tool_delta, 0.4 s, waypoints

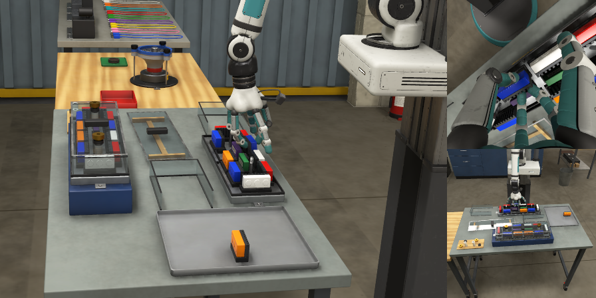R 102 659 1856, 15 99 -2, -97 14 -18, 23, tips 0 -21 146, 89 -29 145, 11 15 146, -11 16 145, -89 -29 145. Base. Camera 1583, 2 35 94, 100 -5 0

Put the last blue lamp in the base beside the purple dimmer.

R497503505495498500485t500516491i501500499m496485492r504487493l500500499 B500500500
